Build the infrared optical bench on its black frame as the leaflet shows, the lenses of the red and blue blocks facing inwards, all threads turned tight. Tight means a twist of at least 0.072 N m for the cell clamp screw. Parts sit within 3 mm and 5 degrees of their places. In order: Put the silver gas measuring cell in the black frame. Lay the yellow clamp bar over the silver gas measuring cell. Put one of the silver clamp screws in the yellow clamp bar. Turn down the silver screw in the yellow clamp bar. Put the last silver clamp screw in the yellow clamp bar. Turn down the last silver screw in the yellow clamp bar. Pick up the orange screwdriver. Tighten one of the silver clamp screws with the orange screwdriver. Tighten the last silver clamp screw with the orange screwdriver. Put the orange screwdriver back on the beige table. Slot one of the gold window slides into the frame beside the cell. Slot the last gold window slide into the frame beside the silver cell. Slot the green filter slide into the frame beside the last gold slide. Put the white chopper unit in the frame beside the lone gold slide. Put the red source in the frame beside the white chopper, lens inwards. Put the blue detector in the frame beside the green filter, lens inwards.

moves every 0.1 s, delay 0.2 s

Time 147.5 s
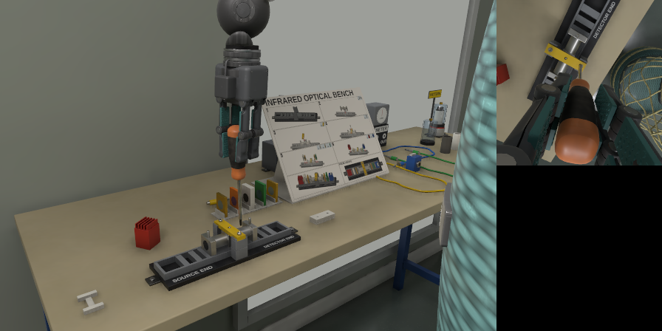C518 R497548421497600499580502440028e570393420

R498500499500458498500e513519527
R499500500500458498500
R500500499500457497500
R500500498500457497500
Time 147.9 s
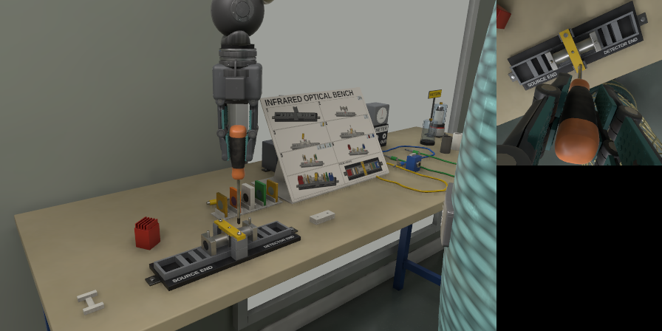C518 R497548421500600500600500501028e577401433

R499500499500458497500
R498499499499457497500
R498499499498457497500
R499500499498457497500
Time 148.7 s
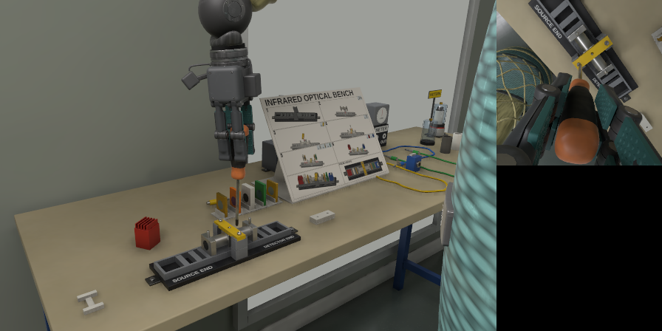C518 R496548421508600502524496597028e583420452

R499505498498475498500
R500504499499487499500
hold
hold
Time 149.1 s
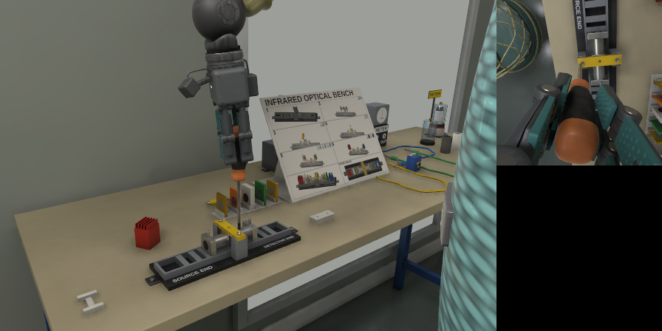C518 R496549420511599503473500596028e582426457

R499501500502500499500
R498502501
R498502501502500499500
R499502500
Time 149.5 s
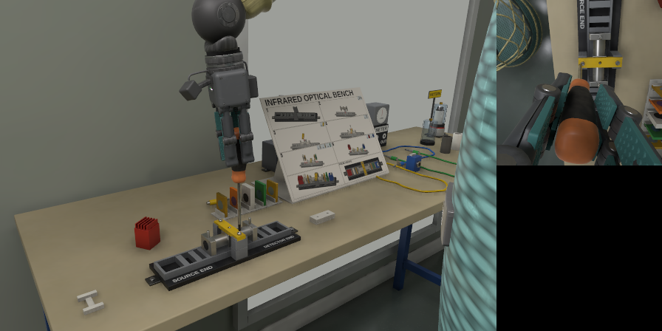C518 R496550420512599504469499595028e581426456

R500502499
R500503499500502500500
R500504500500509500500
R500504501500519500500
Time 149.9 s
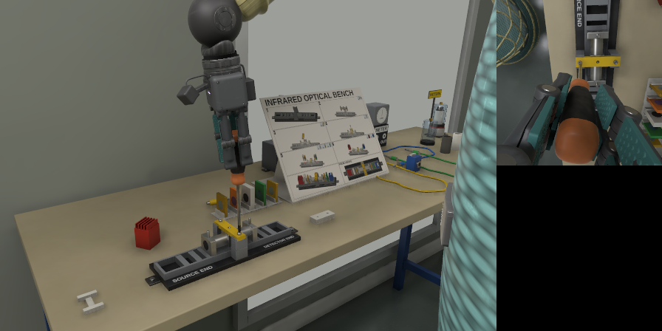C518 R495551421512599506469498595028e579425456

R500502502500529500500
R500503502500537500500
R501503502500541500500
R501503502501543500500
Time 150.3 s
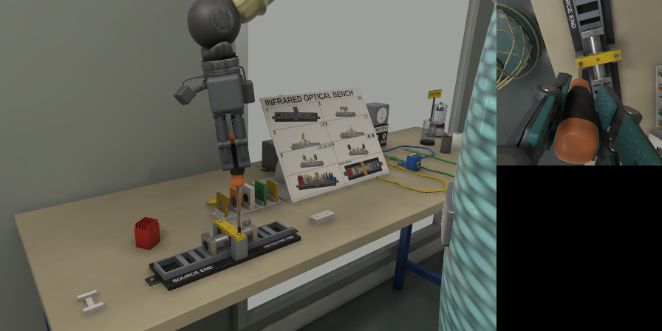C518 R495552421513599502495498600028e579424455

R501503502501537500500
R501503501500528500500
R501503500500518499500
hold
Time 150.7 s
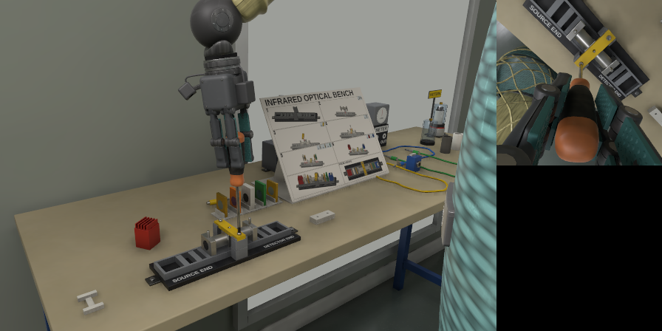C518 R495552422512599495547498588029e579421453

hold
R501502500500509501500
R502502500500514501500
R502502500500511501500
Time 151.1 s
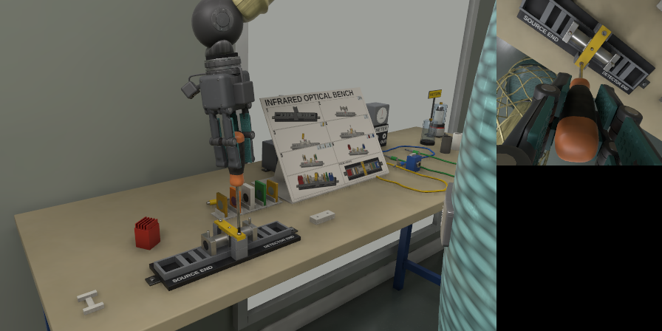C518 R495552422512599494558498582029e579420452

hold
hold
R500502500500510500500e498495495
R501502500500514501500
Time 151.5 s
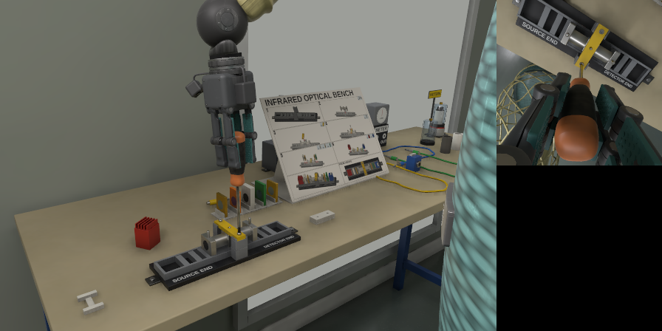C518 R496552422509599493565499576030e581420452

R501502500500511501500
hold
hold
R500502500500511500500
